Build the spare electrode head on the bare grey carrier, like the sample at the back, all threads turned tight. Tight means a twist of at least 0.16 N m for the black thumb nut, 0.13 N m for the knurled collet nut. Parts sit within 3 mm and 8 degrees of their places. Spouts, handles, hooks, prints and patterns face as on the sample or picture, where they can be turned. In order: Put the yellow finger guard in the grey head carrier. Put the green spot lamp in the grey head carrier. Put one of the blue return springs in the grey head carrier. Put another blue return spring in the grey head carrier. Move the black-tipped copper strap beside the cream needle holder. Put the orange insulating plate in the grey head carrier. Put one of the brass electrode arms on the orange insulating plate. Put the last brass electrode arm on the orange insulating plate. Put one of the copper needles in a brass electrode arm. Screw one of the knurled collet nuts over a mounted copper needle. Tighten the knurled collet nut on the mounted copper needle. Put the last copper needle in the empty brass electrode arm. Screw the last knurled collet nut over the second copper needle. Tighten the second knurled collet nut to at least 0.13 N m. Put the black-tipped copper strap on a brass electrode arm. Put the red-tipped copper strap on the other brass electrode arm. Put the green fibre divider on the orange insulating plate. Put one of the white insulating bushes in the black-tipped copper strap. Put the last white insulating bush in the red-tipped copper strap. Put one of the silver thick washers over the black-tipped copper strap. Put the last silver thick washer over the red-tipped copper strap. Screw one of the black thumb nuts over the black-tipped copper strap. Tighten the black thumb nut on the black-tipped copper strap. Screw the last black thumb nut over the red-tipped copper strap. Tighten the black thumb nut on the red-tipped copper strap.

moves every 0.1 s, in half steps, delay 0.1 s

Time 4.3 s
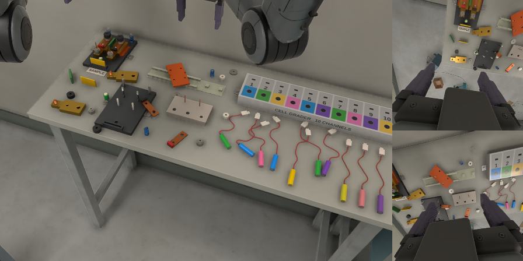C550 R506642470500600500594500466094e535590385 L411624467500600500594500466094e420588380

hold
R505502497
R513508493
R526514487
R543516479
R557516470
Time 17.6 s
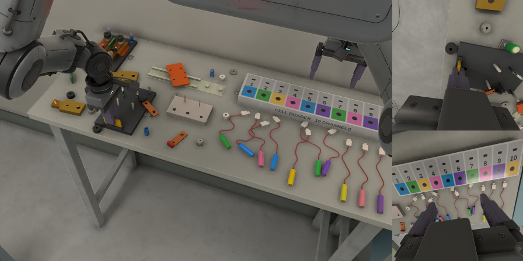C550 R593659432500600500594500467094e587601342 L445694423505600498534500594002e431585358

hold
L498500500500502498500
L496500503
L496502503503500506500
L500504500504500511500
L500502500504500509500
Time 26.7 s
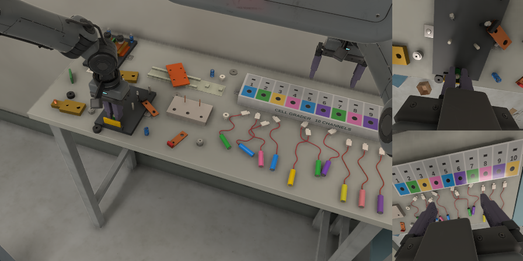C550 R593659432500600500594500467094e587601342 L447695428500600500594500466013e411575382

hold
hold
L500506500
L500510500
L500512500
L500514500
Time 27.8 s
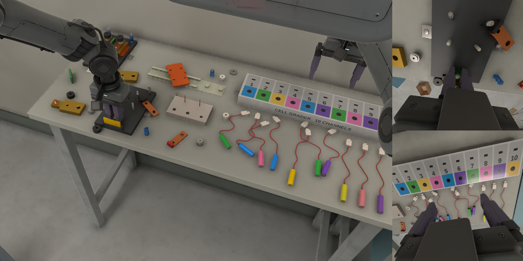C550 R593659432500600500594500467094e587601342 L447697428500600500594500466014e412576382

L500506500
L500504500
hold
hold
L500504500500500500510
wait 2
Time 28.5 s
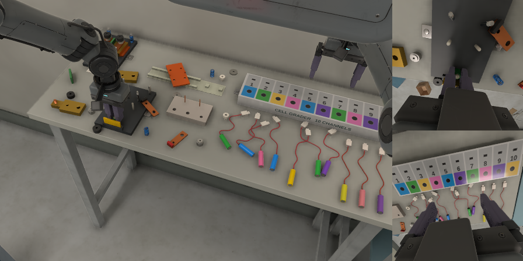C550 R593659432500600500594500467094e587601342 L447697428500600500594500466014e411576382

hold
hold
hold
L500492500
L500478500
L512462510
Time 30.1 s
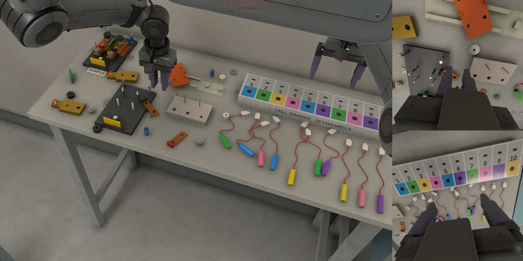C550 R593659432500600500594500467094e587601342 L482686455500600500594500466024e436592400

L581506560500498500500
L579506560
L579506560
L579504560
L579504558
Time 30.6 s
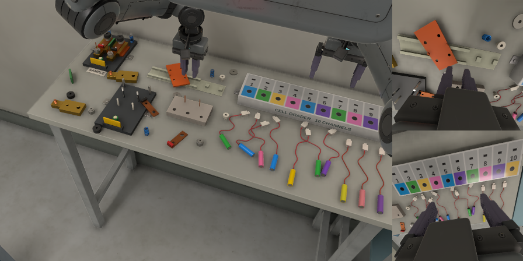C550 R593659432500600500594500467094e587601342 L504688472500600499594500466024e456595416

L567504550
L550504537
L529502523
hold
hold
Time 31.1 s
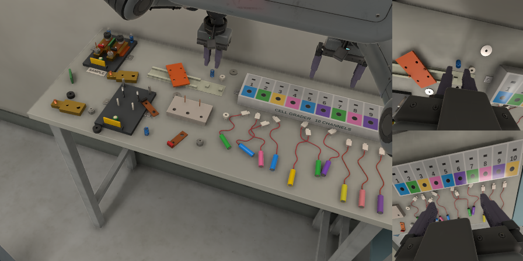C550 R593659432500600500594500467094e587601342 L518689482500600500594500467024e468593425

L500502498
hold
hold
L500524500
L500546500
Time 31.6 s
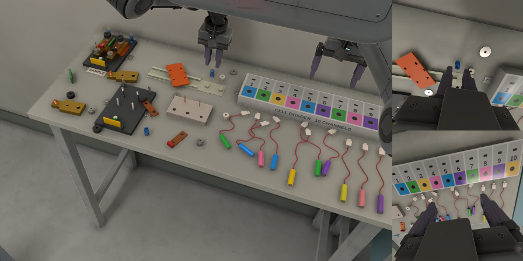C550 R593659432500600500594500467094e587601342 L518689482500600500594500466024e468593425

L502544500
L500530500
L498516500
hold
hold
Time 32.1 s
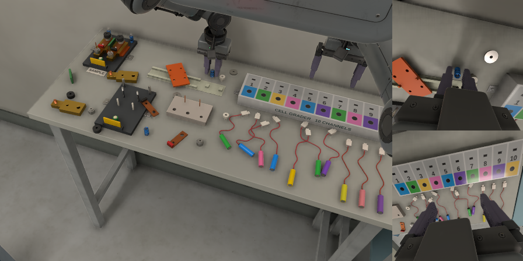C550 R593659432500600500594500467094e587601342 L518699482500600500594500466024e473592428

hold
L500500500500500500485
hold
hold
hold
hold
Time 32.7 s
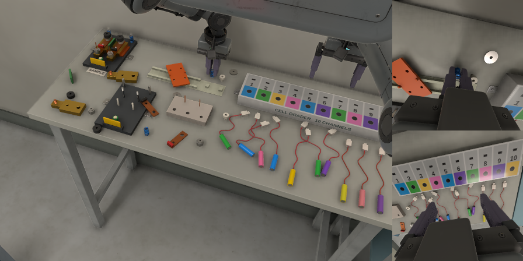C550 R593659432500600500594500467094e587601342 L518698482500600500594500466012e473592428

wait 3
L500484500
L495466497
L469458486
L442458473e429512461
L421468460
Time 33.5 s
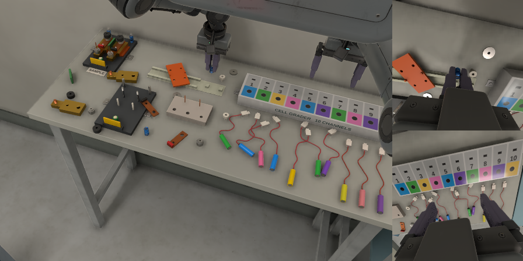C550 R594659433500600500594500467094e587601342 L514691480500600500594500466012e462594422

L412480456
L409488452
L407488453
L408488455
L408488455
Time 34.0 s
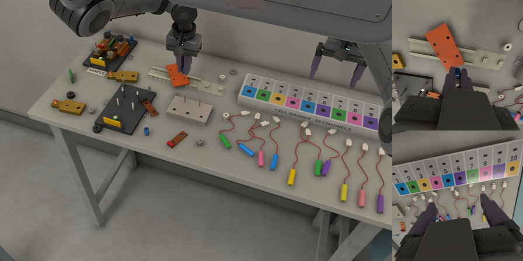C550 R593659432500600500594500467094e587601342 L490686468500600500594500466012e441594407

L412492456
L419496459
L443506470
L469514486
L491510496
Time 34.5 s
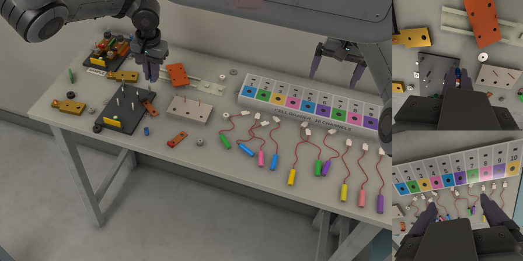C550 R593659432500600500594500467094e587601342 L470685458500600500594500467012e428589398

L498504498
hold
hold
L500508500
L500516500498500502500
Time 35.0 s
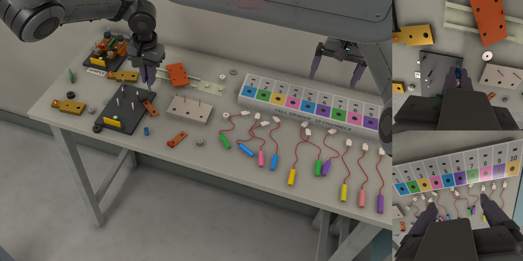C550 R593659432500600500594500467094e587601342 L469687457500600500594500466012e428588398

L500512500
hold
hold
hold
L502512500500500498500
L502524500502500498500
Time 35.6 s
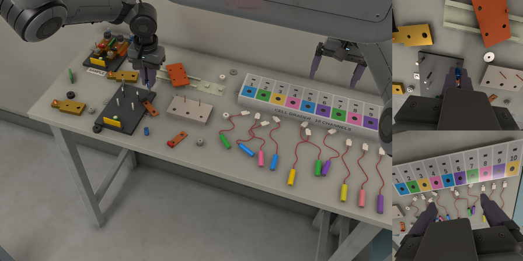C550 R593659432500600500594500467094e587601342 L469689457499600499594500466012e429589399

L500530500
L500530500
L500522500
L500514500
hold
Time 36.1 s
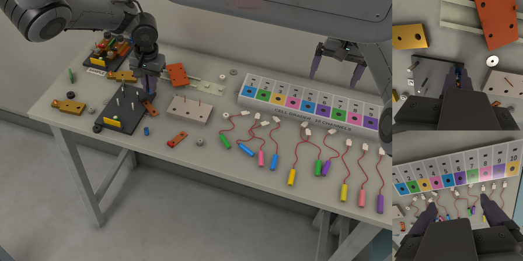C550 R593659432500600500594500467094e587601342 L469696457500600500594500466012e430590400

hold
hold
L499500496
L499498496
R500500500 L500498498
hold
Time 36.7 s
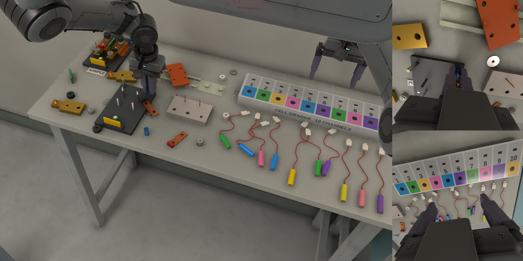C550 R593659432500600500594500467094e587601342 L469696457500600500594500466012e430590400

hold
L500502500502500498500
L500504500504500497500
L500504500
hold
hold
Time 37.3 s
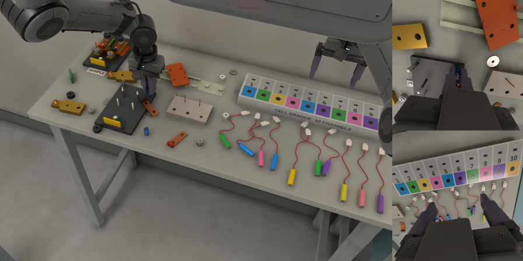C550 R593659432500600500594500467094e587601342 L469696457501600501594499467012e429589399

L502500500
L502498500
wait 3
L500502500
L500504500502500500500
L500504500
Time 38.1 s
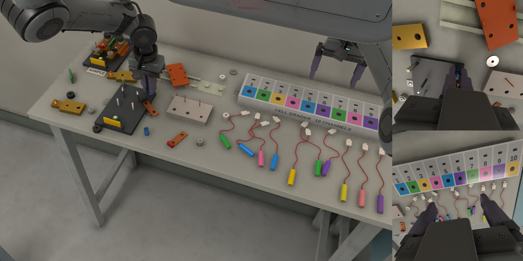C550 R593659432500600500594500467094e587601342 L469696457501600502594499467012e429589399

hold
hold
L500500498
L500498498
hold
hold
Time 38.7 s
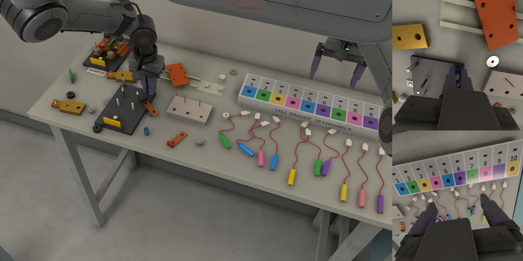C550 R593659433500600500594500467094e587601342 L469695457501600502594499467012e429589398

hold
L500502500
L502504500500500498500
L502504500
L500504500500500498500
hold
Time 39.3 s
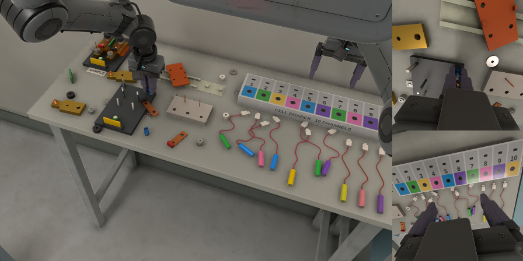C550 R593659433500600500594500467094e587601342 L469696457503600502594498466012e429589399

hold
L500500500
L500498500
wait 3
L498502500502500502500
L498504500503500504500
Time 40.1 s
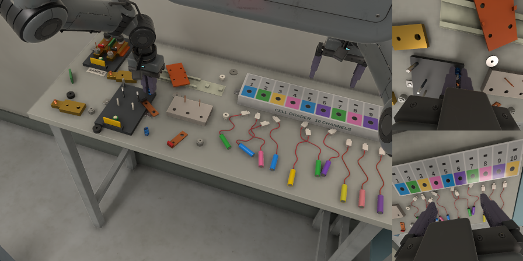C550 R593659432500600500594500467094e587601342 L469695457503600502594498467012e429589398

L500504500
L500504500
hold
hold
L502500498
L502498498
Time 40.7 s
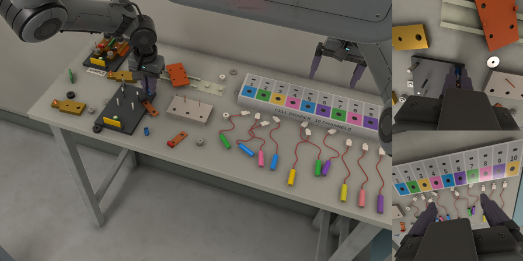C550 R593659433500600500594500467094e587601342 L469696457501600503594500466012e429589398

hold
L500498498
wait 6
L499502496
hold
hold
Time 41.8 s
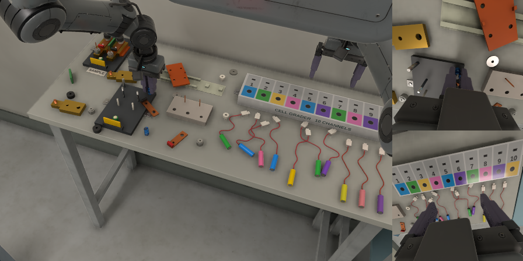C550 R593659433500600500594500467094e587601342 L469695457501600504594500467012e428589398

L499494496
L499490496
L499494496
hold
hold
L499508496
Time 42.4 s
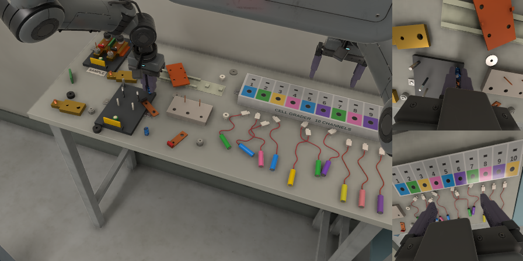C550 R593659433500600500594500467094e587601342 L469694457501600504594500466012e428589397

L499514496
hold
L499504496
hold
hold
L499502496500500500511
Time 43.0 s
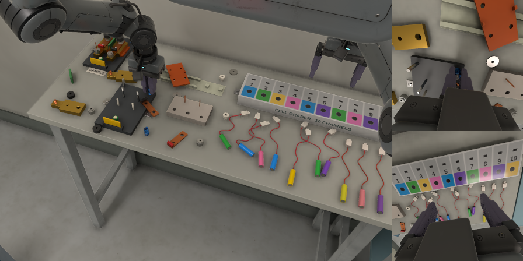C550 R593659433500600500594500467094e587601342 L469696457501600504594500466012e428589398

hold
hold
hold
L500500500
hold
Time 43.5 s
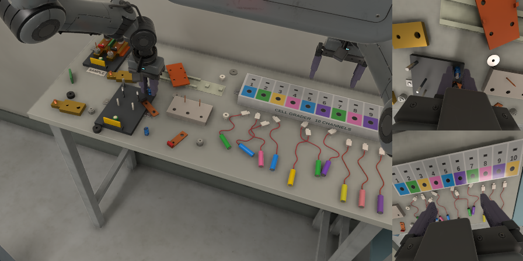C550 R593659432500600500594500467094e587601342 L469696456501600504594500466023e428589398

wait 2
L500498500
L500486500
L500472498
L500456488e478488490
L499448472498500500500
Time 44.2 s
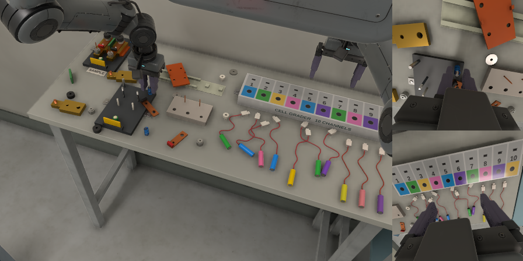C550 R593659432500600500594500467094e587601342 L469693456501600504594500466023e427588397

L499466443
L502492418498500500500
L502506404496500501500
L500510406
L501514410498500500500
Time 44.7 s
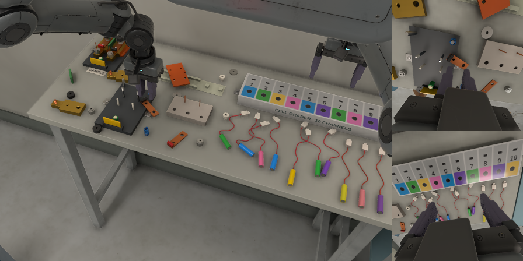C550 R593659432500600500594500467094e587601342 L469686437501600502594500466023e418582384

L502514414
L501510433498500500500
L499508455
L502504479
hold
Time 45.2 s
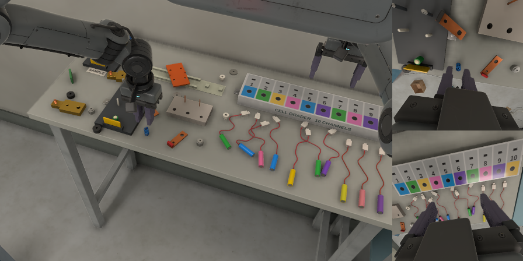C550 R593659432500600500594500467094e587601342 L469689419500600500594500467023e414578377

hold
hold
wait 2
L498500502
hold
hold
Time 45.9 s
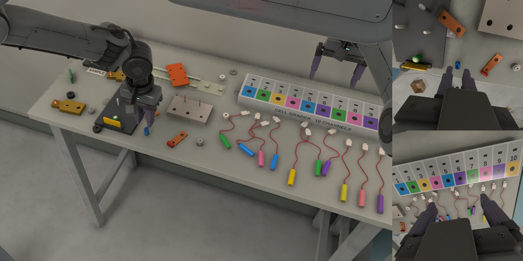C550 R593659432500600500594500467094e587601342 L469689419500600500594500467023e414578377

hold
L502524500
L502548498500502500500
L502546498
L500530500
L498514502
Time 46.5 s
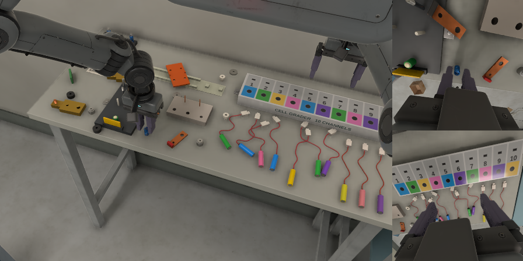C550 R594659432500600500594500467094e587601342 L469697419500600500594500466023e417581378

hold
hold
hold
hold
L500500498500500502486
hold
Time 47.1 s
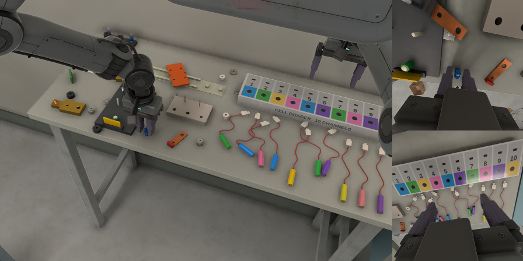C550 R593659432500600500594500467094e587601342 L469698419500600500594500466023e418582379

L502500500
hold
hold
hold
L500484500500500500497
L499466504500500500497
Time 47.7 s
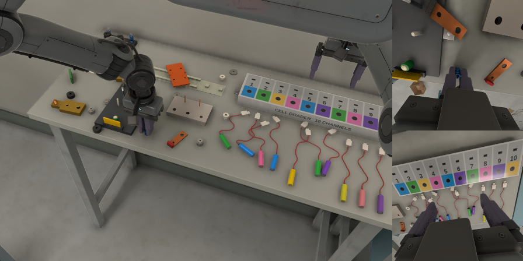C550 R593659432500600500594500467094e587601342 L469698419500600500594501466012e418581378

L487452525500500500497e479482506
L477446549500500500497e479482516
L467452570500500500497
L463464581500500500505
L460474587
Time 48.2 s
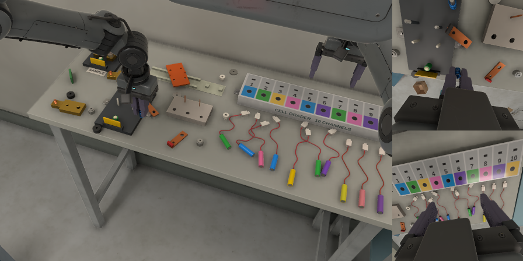C550 R593659432500600500594500467094e587601342 L465686428500600501594501466012e414578381

L458480590498500500500
L458488590
L458496590
L458502588
L463508581
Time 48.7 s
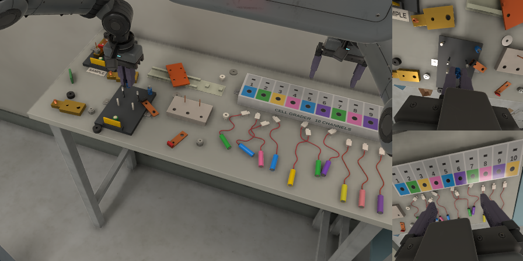C550 R593659432500600500594500467094e587601342 L452682455500600500594500466012e417580398

L477518551
L492524520
L499518504
hold
hold
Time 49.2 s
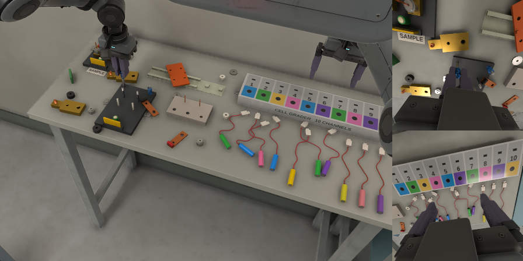C550 R593659432500600500594500467094e587601342 L448686465500600500594500466012e420582403

hold
L500508498498500502500
L500514498494500503500
L502510500
hold
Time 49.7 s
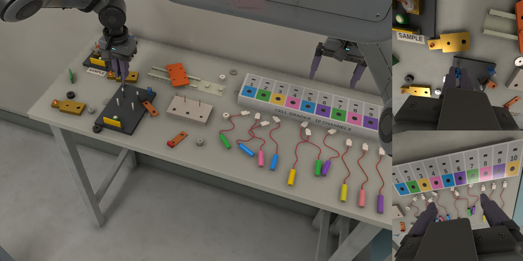C550 R593659432500600500594500467094e587601342 L448688465498600498594501466012e421583405

hold
hold
L500512500
L498524500502500500500
L500530500
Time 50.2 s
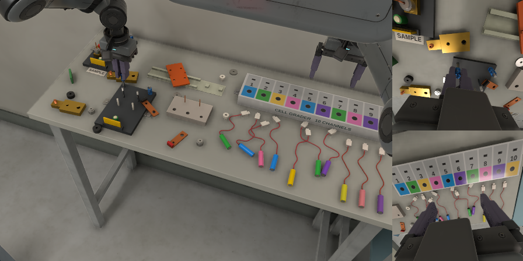C550 R593659433500600500594500467094e587601342 L448690465498600498594501466012e422583405

L500528500
L500522500502500500500
L500514500
L500508500
hold
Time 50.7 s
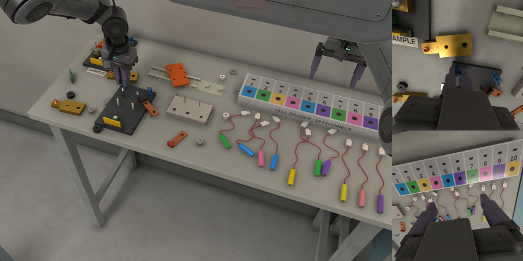C550 R593659432500600500594500467094e587601342 L448696465499600499594501466012e424584406

hold
L500502498500500500514
hold
hold
hold
hold
